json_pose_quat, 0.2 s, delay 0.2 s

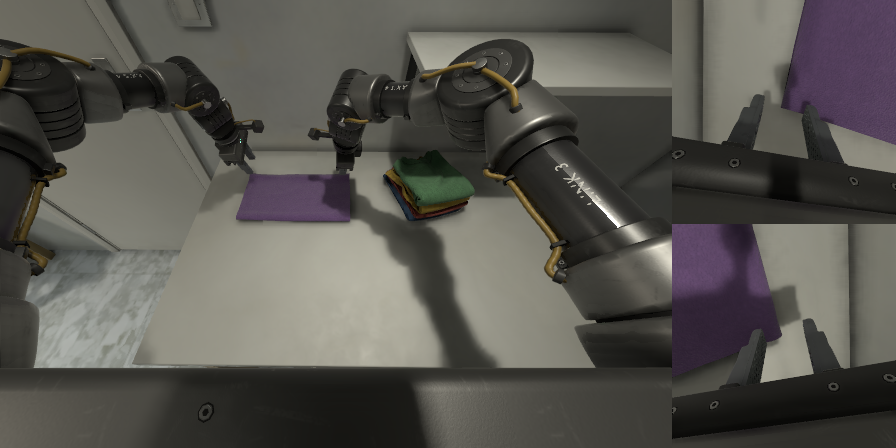R 710 -21 71, 41 3 -91, 91 0 41, 41. L 711 267 72, 27 -11 -96, -96 1 -28, 42. Base. Head 0 54. Camera 124 0 573, 58 0 -81, 0 -100 0
{"right": {"position": [0.710, -0.021, 0.071], "rotation": [0.136, 0.690, 0.693, 0.160], "gripper": 0.041}, "left": {"position": [0.711, 0.267, 0.072], "rotation": [0.060, -0.691, 0.707, -0.136], "gripper": 0.042}, "base": [0.000, 0.000, 0.000], "head": [0.000, 0.951]}

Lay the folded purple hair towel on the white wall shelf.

{"right": {"position": [0.671, -0.015, 0.076], "rotation": [0.102, 0.697, 0.698, 0.132], "gripper": 0.047}, "left": {"position": [0.673, 0.265, 0.077], "rotation": [0.010, -0.688, 0.708, -0.158], "gripper": 0.051}, "head": [-0.001, 0.949]}
